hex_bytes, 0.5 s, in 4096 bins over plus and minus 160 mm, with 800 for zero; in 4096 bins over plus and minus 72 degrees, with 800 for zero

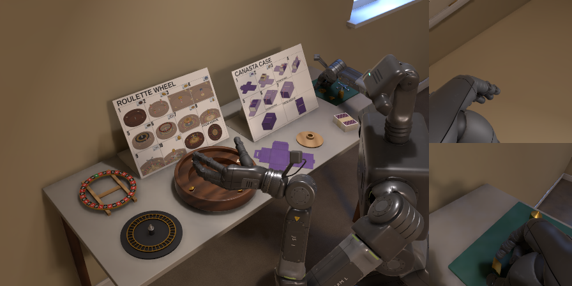R 503 1021 1823, -41 88 24, 51 0 86, 13, tips 15 27 124, 15 66 126, 6 43 74, -10 40 66, -21 39 59. L 13 630 813, -53 -14 84, 85 -3 53, 96, tips 15 12 123, 21 -106 124, 4 -106 125, -13 -107 122, -28 -104 102. Base. Camera 1824, 0 60 80, 100 -1 0

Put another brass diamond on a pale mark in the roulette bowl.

800800800800800800FFF7F985280080A787803800800800800800800800800800800800800800800800000800800800800800800800800800800800800800800800800800800
